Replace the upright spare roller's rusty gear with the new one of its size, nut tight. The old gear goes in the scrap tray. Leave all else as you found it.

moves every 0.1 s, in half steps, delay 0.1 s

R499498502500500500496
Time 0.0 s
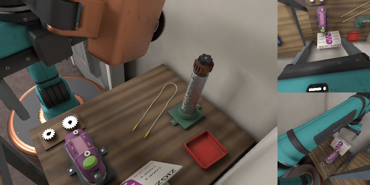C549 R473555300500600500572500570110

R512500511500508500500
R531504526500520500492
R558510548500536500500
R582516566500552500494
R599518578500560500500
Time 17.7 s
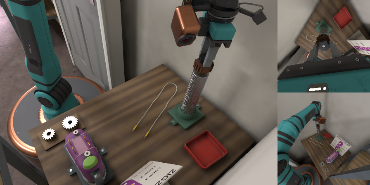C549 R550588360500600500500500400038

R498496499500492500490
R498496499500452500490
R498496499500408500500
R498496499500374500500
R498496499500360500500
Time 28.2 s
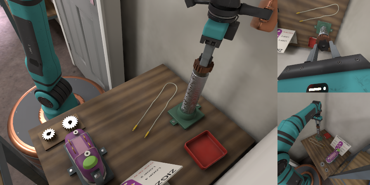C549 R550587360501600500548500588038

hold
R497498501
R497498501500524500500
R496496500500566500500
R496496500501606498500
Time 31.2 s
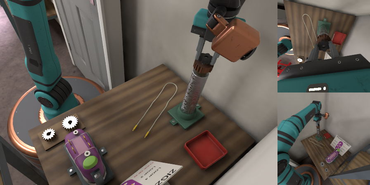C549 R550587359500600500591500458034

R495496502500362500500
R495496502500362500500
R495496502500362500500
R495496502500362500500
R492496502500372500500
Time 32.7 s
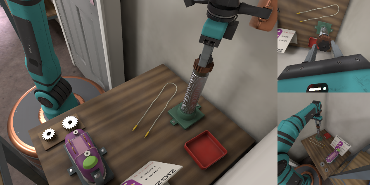C549 R550587360501600500548500588047

R497500501499502502500
R497496501500530500500
R497496501500574500500
R497496501500614500500
R498498499500636500500
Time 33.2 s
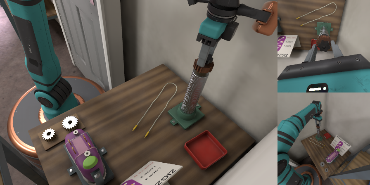C549 R550587360500600500567500574047

R497498501500642500500
R496498500500644500500
R496496500500644500500
R497496501500644500500
R498496499500644500500
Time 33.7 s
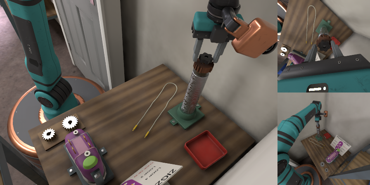C549 R550587360500600500598500481047

R497498501500644500500
R497498501500644500500
R497498501500644500500
R498496499500638500500
R498496499502598501500
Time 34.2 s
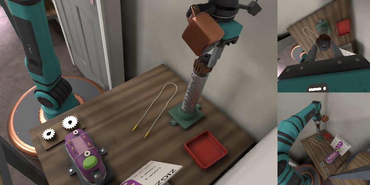C549 R550587360501600500533499406047

R497496501502554501460
R497498501502518501460
R496498500500504500460
R496498500500500500490
R496498500500492500490
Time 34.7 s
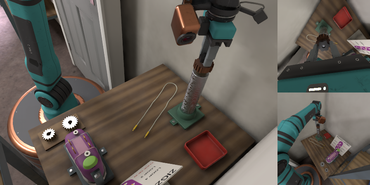C549 R550587360501600500500500400038

R496498500499452502490
R496498500499408502500
R496498500500374500500
R496498500500360500500
R496498500500356500500
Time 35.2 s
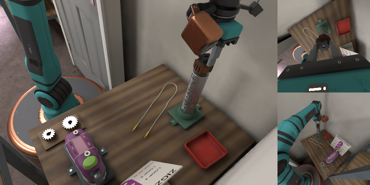C549 R550587360500600500548500412038

R496498500500354500500
R496498500500354500500
R495498502500354500500
R495498502500354500500
R495498502500354500500
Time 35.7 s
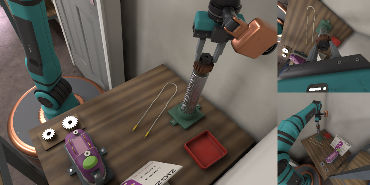C549 R550587360500600500600500498038

R495498502500354500500
R495498502500354500500
R493498501500376500500
R493498501500418500500
hold
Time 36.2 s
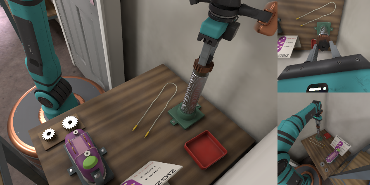C549 R550587360500600500557500582038

hold
hold
hold
R493498501500500500510
R493498501500500500509
hold
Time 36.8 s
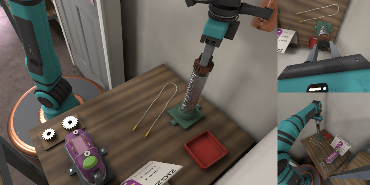C549 R550587360500600500549500587046

hold
R497498501500504500500
R497498501500540500500
R497498501500586500500
R497498501500622500500
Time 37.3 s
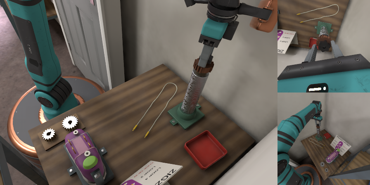C549 R550587360500600500553500585047

R497496501500638500500
R496496500500644500500
R497496501500644500500
R498498499500644500500
R498498499500644500500
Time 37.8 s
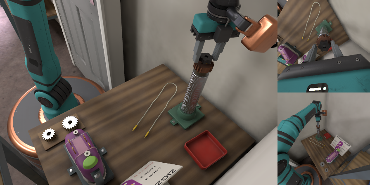C549 R550587360500600500600500506047

R498498499500644500500
R497496501499644502500
R497496501499644502500
R497496501500644500500
R496498500500626500500
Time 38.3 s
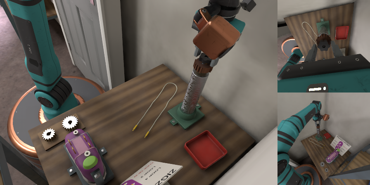C549 R550587360500600500555500417047

R496498500500584500500
R497498501502540501460
R498498499502512501460
R498496499500502500464
hold
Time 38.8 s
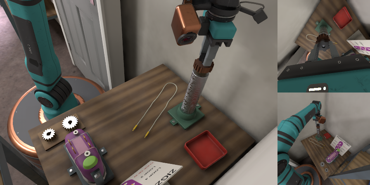C549 R550587360500600500501500400034

R497496501500482500500
R497496501500440500500
R497496501500396500500
R497496501500368500500
R497496501500358500500
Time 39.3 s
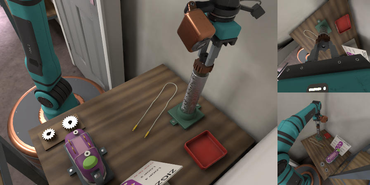C549 R550587360500600500537500407033

R497496501500356500500
R497496501500356500500
R496496503500356500500
R495496502500356500500
R495496502500356500500
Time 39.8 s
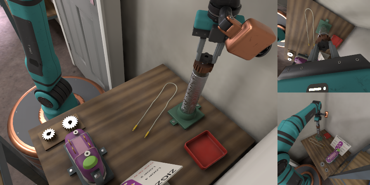C549 R550587359500600500599500484033

R494496503500356500500
R494496503499356502500
R492496502499358502500
R492496502500390500500
R492496502500434500500
